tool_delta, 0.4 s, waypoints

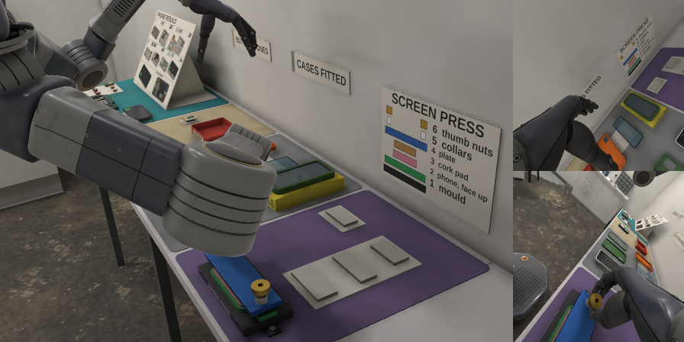R -114 538 837, 1 100 0, -48 1 88, 21, tips 15 28 125, 24 64 125, 6 64 125, -10 42 56, -22 42 51. L -94 298 1210, 0 100 -1, -99 0 -14, 96, tips 15 12 123, 21 -106 124, 4 -106 125, -13 -107 122, -28 -104 102. Base. Camera 610, -4 44 90, 100 9 0

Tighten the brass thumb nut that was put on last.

R499501500500500484506t500497500i500504500m500504500r500499500l501499501 L499500501 B500500500
